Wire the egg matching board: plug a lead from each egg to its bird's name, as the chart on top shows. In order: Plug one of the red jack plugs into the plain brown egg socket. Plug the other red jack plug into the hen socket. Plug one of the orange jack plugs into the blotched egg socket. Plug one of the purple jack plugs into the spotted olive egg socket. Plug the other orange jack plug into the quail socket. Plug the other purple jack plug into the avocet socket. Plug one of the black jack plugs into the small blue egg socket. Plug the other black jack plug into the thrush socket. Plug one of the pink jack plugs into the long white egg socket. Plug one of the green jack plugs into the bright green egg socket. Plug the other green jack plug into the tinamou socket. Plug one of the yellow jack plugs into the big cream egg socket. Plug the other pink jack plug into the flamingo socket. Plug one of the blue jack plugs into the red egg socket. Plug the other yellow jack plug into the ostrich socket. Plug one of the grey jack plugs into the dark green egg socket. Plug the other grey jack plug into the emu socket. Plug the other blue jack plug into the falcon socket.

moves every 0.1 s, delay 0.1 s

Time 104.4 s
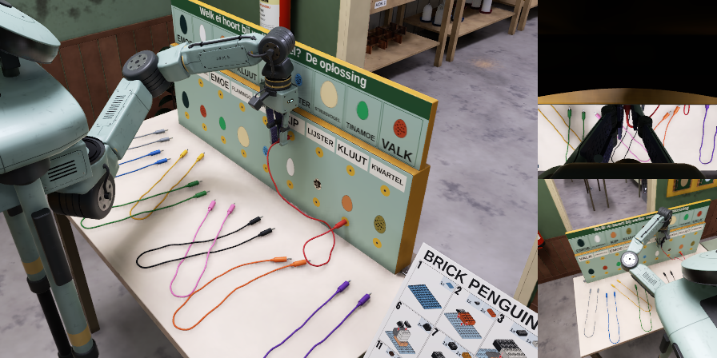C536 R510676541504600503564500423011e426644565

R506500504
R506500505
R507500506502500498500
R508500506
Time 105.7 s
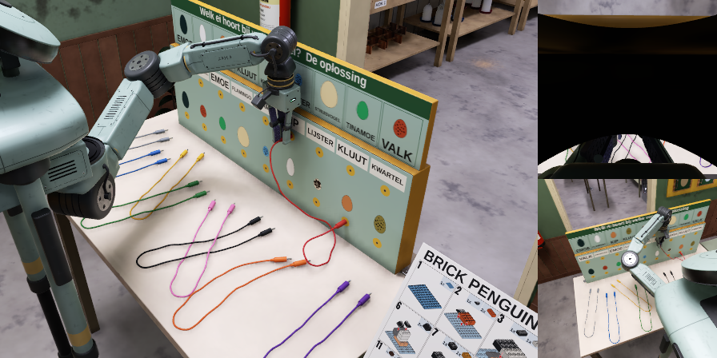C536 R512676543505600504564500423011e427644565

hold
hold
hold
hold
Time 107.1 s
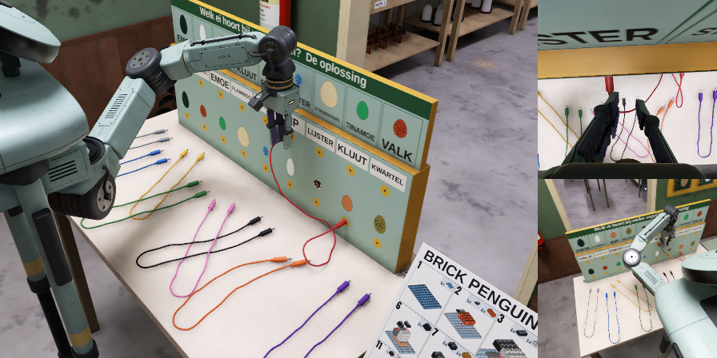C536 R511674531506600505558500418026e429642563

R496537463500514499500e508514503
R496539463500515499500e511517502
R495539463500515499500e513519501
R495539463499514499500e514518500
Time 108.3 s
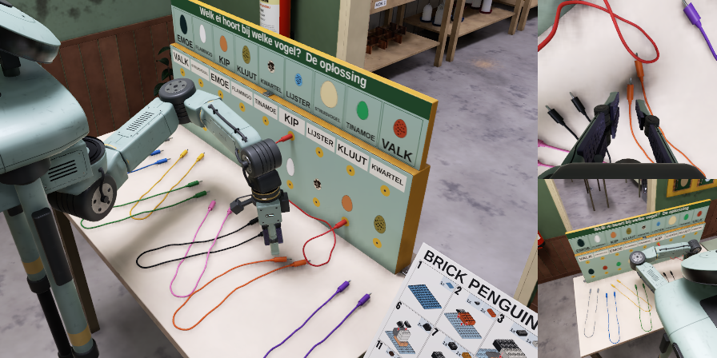C536 R506719488511599501508500400026e447661561

hold
hold
hold
R500506500500501500500
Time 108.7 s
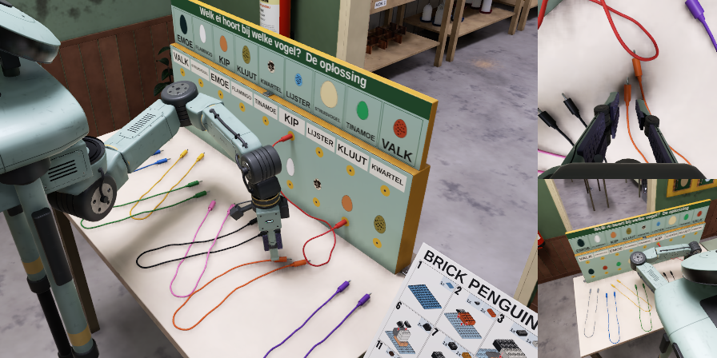C536 R505721487511599501508500400026e447662561

R500512500
R500513500
R500510500
R500507500
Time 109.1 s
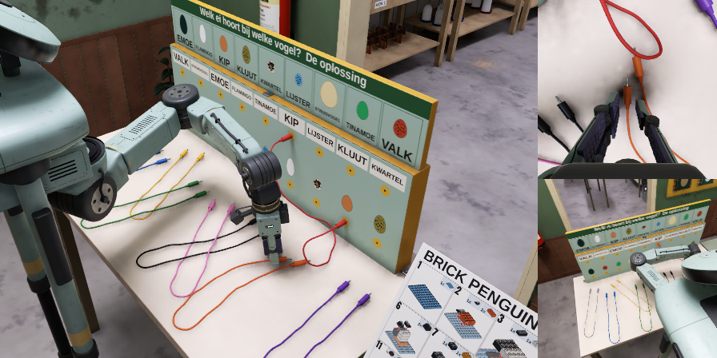C536 R505726487511599501507500400026e447664561

R500505500500500500474
hold
R500501500
hold
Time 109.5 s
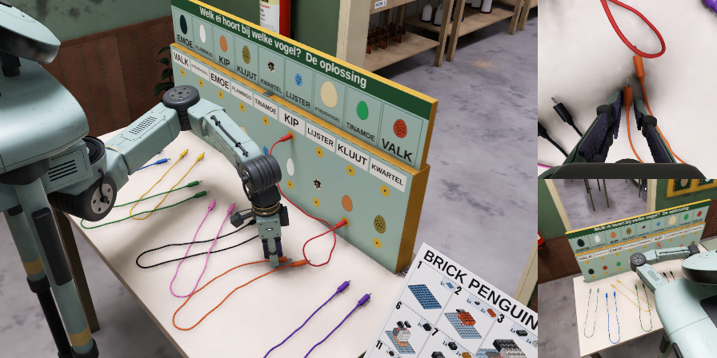C536 R505727487511599501507500400017e448666561

hold
hold
R500493500
R501483501e499488498
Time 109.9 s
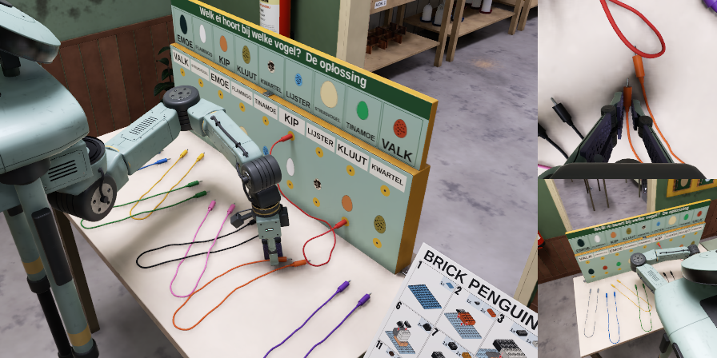C536 R505727487511599501507500400012e448666561

R504471503500497500500
R507463506500493500500
R513458513500488500500
R519459521500485500500
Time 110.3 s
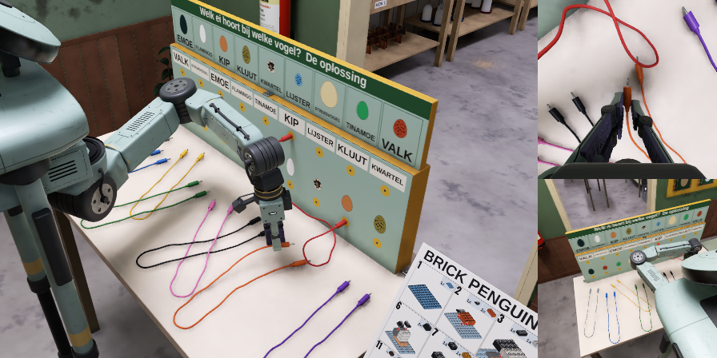C536 R507717488511599501512500401012e447660561

R525465531500483500500e495480497
R527475538501482500500
R525485544501481500500
R520494549501481499500
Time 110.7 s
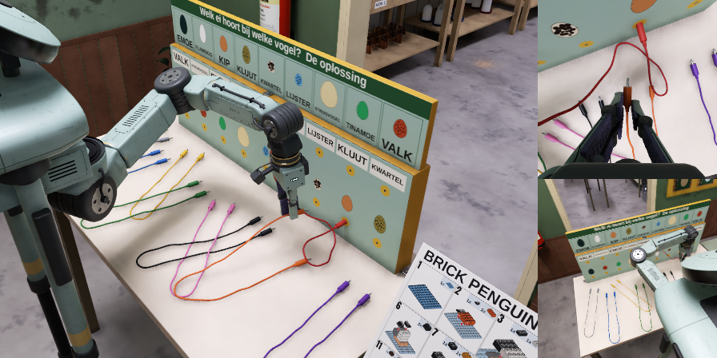C536 R518701502510599504538500408012e445653560

R513506550500482499500e485502509
R508516547500483500500
R503526524501487500500
R500531500501492500500
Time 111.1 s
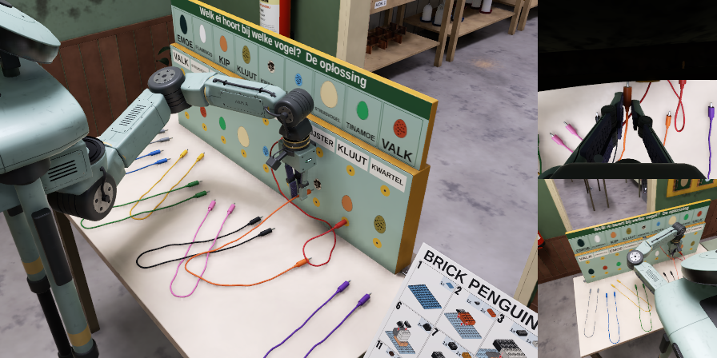C536 R522703520509599506558500419012e440654563

R500526489501496500500
R503516490
R503507495
hold
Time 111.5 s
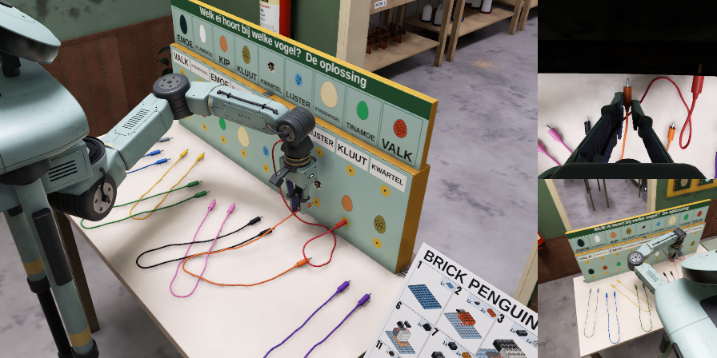C536 R523714519508599508565501424012e442658563

hold
hold
R502500501
R504500503499500499500
R506500504
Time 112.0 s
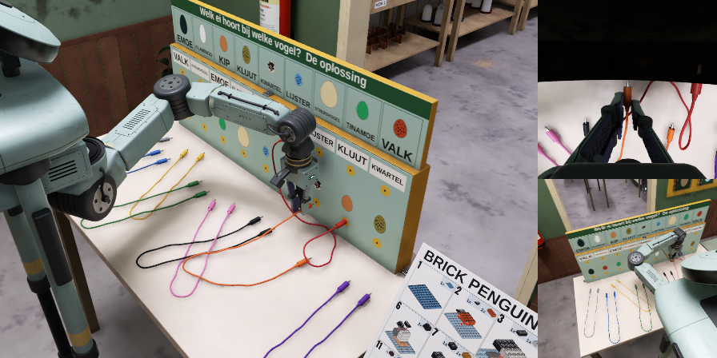C536 R524714519508599508565500424012e443659563

R506500504500499499500
R505500503502499498500e500495499
R504500503504500496500
R505499504504501496500
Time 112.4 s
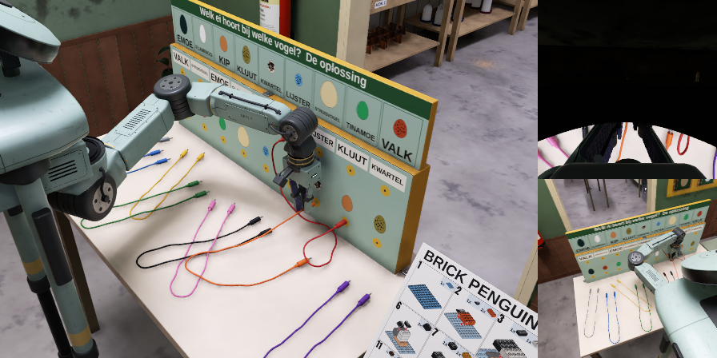C536 R526714520510599508565500424012e443659563

R507499506
R508499506502500497500
R508499506
R509499507
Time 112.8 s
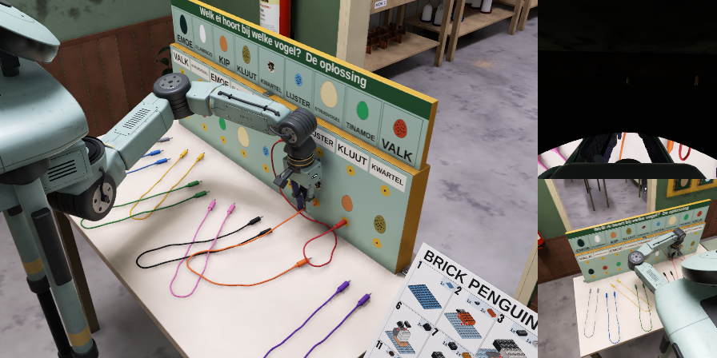C536 R527714521512599511565500424012e443658563

R509499507502500497500
hold
hold
R502500501500500498500
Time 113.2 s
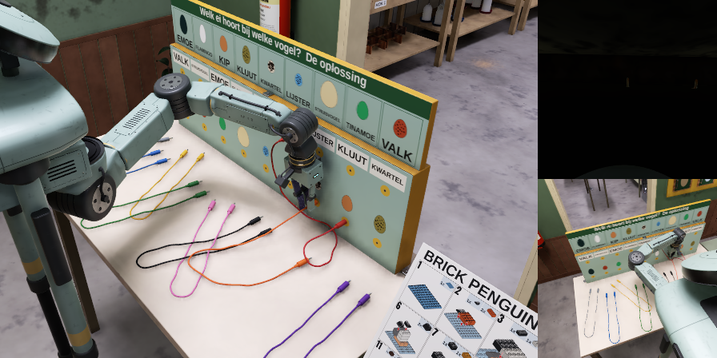C536 R528714522513599511565500424012e443658562

R499500499500500499500
hold
R499500499500501500514
hold
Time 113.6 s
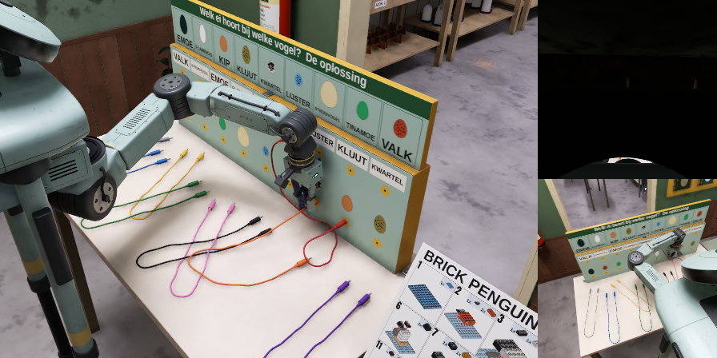C536 R528714522514598511565500424012e443658563

R499500499
hold
hold
hold
R501493498
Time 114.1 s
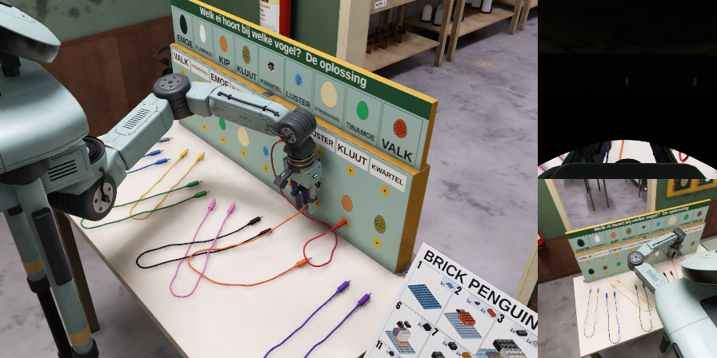C536 R527714522514598511564500424026e442658563

R502486493500499500500
R507483482500499501500e513488489
R512486471500499501500e522488483
R516492459499498501500e530492478
